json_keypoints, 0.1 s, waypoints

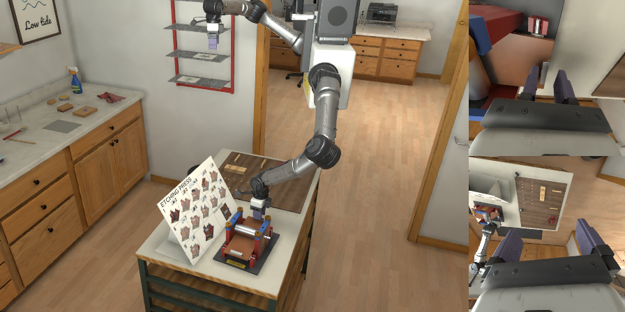R 544 -87 699, 0 0 -100, 0 -100 0, 94. L 300 461 99, 1 -1 -100, -38 -92 0, 30. Base. Camera 345 1841 1195, 4 -86 -50, -100 -5 1
{"right": {"points": [544.2, -86.7, 819.4, 544.1, -29.6, 699.4, 544.2, -143.6, 699.3]}, "left": {"points": [298.1, 462.1, 218.7, 290.0, 438.5, 98.8, 309.0, 484.5, 98.7]}, "base": [0.0, 0.0, 0.000]}

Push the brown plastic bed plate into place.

{"right": {"points": [544.1, -86.5, 818.3, 544.0, -29.4, 698.3, 544.1, -143.4, 698.3]}, "left": {"points": [297.9, 466.1, 210.7, 289.8, 442.5, 90.7, 308.8, 488.4, 90.7]}, "base": [0.1, 0.1, 0.000]}
